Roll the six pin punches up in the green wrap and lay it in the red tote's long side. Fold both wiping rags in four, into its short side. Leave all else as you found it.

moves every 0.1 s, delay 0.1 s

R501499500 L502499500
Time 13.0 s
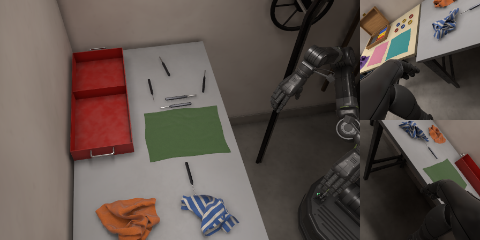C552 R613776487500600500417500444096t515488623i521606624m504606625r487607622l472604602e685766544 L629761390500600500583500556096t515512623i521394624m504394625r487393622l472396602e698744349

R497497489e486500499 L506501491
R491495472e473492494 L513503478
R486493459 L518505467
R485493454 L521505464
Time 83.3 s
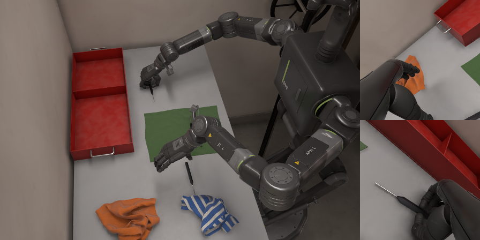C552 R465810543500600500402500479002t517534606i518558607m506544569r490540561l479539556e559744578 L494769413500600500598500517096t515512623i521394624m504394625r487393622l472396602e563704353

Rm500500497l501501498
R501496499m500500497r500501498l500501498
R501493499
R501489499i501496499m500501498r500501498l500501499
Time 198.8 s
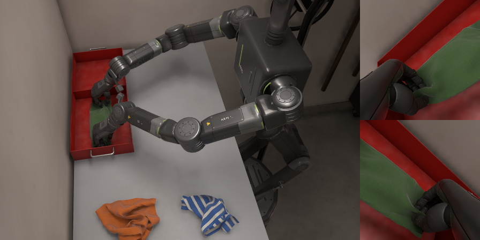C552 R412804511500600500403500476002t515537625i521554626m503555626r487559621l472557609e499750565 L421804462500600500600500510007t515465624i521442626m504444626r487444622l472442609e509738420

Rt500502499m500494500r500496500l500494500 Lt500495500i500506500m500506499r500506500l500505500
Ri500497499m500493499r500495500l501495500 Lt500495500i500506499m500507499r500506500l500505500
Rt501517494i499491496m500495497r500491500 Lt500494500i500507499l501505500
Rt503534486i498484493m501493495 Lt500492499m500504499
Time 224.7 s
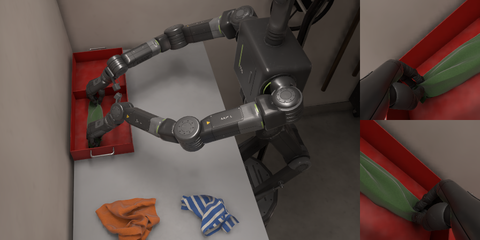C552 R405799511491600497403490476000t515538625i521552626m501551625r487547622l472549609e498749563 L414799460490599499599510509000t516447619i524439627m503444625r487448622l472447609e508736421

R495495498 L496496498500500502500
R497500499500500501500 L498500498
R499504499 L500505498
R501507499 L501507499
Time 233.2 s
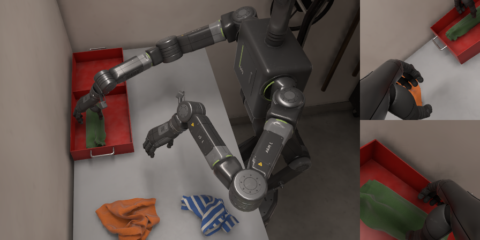C552 R403795483504600500402504483068t515505625i521588625m504588625r487589621l473589609e490741533 L482761424500600500599500515047t515484624i521422625m504422625r487422622l472420610e546717358

R501515501
R501512500
R501510500
R501509501
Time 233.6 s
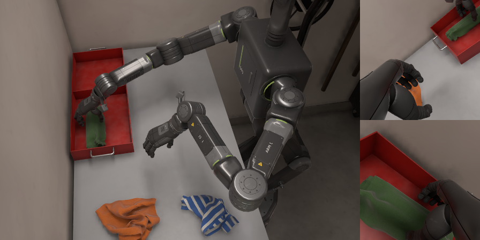C552 R403801483504600500402504483068t515505625i521588625m504588625r487589621l473589609e491743530 L482761424500600500599500515047t515484624i521422625m504422625r487422622l472420610e546717358

R501508501
R501507501
R502504501
hold
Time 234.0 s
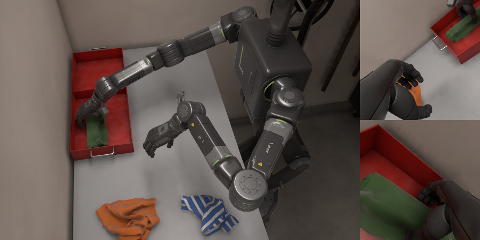C552 R403804483504600501402504483068t515505625i521588625m504588625r487589621l473589609e492743529 L482761424500600500599500515047t515484624i521422625m504422625r487422622l472420610e546717358

L501499501
hold
hold
R502501501t500505500i500495500m500495500r500495500l500497500
R503501502l500497500e500498502
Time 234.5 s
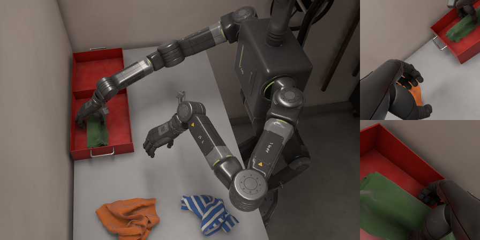C552 R404804483503600500402503483067t515506625i521587625m504588625r487588621l473588609e492744529 L482761424500600500599500515047t515484624i521422625m504422625r487422622l472420610e546717358

R503501502500500500500i500495500r500495500l500498500
R502501502t500504500i500495500m500495500r500495500l499501499
Rt500504500i500495500m500495500r500495500l499503498
Ri500495500m500495500r500495500
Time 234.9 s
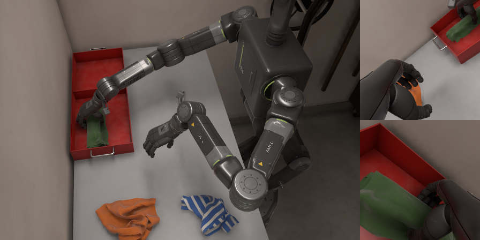C552 R404804483503600500402503483057t515510625i521583625m504582625r487581621l473582611e492743530 L482762424500600500599500515047t515484624i521422625m504422625r487422622l472420610e546717358

Rt500504500i500495500m500495500r500495500l499508498
Rt500504500i500495500m500495500r500495500
Rt500504500i500495500m500495500r500495500
Rt500505500i500495500m500495500r500495500
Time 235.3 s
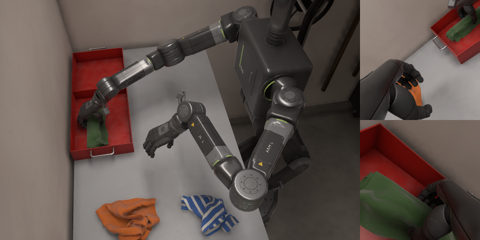C552 R404804483503600500402503483050t515512625i521580625m504576625r487575622l472590609e492743530 L482761424500600500599500515047t515484624i521422625m504422625r487422622l472420610e546717358

Ri500495500m500495500r500495500
Rt500505500i500495500m500495500r500495500
Rt500505500i500495500m500495500r500495500
Ri500495500m500495500r500495500
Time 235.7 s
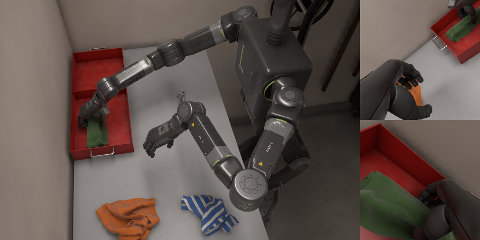C552 R404804483503600500402503483044t515514625i521577626m504571625r487569622l472590609e492743530 L482761424500600500599500515047t515484624i521422625m504422625r487422622l472420610e546717358

Rt500505500i500495500m500495500r500495500
Rt500501500i500494500m500494500r500494500
Ri500494500r500494500
Ri500494500m500494500r500494499
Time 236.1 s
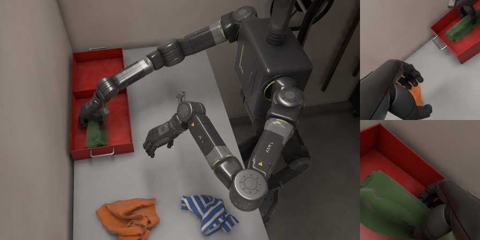C552 R404804483503600500402503483041t515513625i521571626m504568626r487564622l472590609e492743530 L482761424500600500599500515047t515484624i521422625m504422625r487422622l472420610e546717358

Rt500502499i500494499m500493499r500493499
Ri500493499m500493499r500493499
Rt500502500i500494500m500493499
Rm500494499r501494500
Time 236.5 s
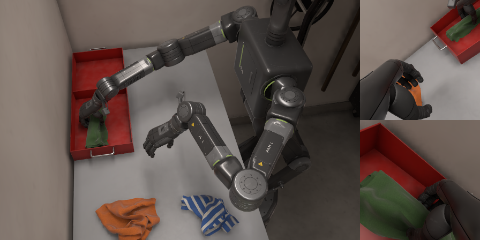C552 R404804483503600501402503483040t516509624i521566626m504563626r487559622l472590609e492743530 L482761424500600500599500515047t515484624i521422625m504422625r487422622l472420610e546717358

Ri500494500m500494499r501494500
Rt499503500i500493499m501493499r500494500
Ri500492499r500493499
Rt499504500i500492499m501493499r500492499
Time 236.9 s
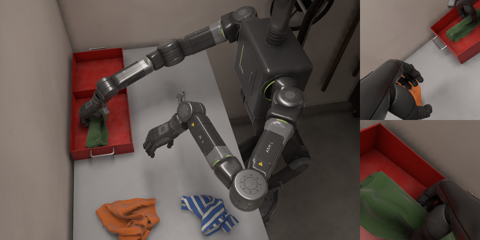C552 R404804483504600501402504483039t516505624i521561626m504558626r487554623l472590609e492743530 L482761424500600500599500515047t515484624i521422625m504422625r487422622l472420610e546717358

Rt499503500m500493499
Ri500493499m500494499
Rt499504500i500493499m500493499
Ri500493499m500493499
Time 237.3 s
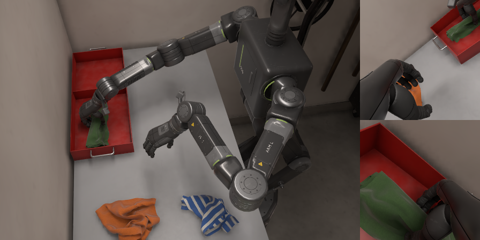C552 R404804483504600501402504483038t516502624i522557626m504554626r487550623l472590609e492743530 L482761424500600500599500515047t515484624i521422625m504422625r487422622l472420610e546717358

Rt499507501i499496499m500497499
Rt500525499i498488495m501493496
Rt502542494i498481491m501490494l501499500
Rt503552488i498477488m501487492l501498501
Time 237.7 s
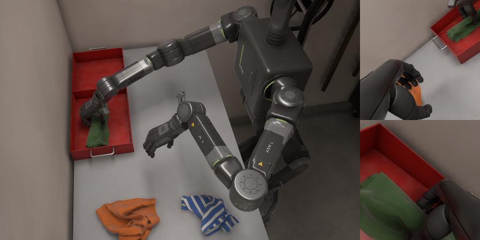C552 R404804483504600501402504483035t516503624i520554626m504552626r487549623l472590609e491743530 L482761424500600500599500515047t515484624i521422625m504422625r487422622l472420610e546717358

Ri499477489
Rt502546488i499476490m502485494r502492496l500498501
R500501501t502536488i498478490
R500500501500500502500t502538487i497476488m502488495l500499500
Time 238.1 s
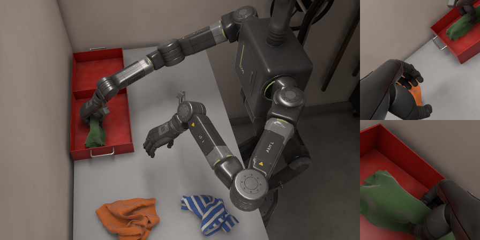C552 R404804483504600500402504483013t517520623i521549625m502547625r488547622l472588610e492743530 L482761424500600500599500515047t515484624i521422625m504422625r487422622l472420610e546717358

R501498502t502540486m503489494l500501500
R501496502
R501495502499500501500t502541485
R501493501499500502500
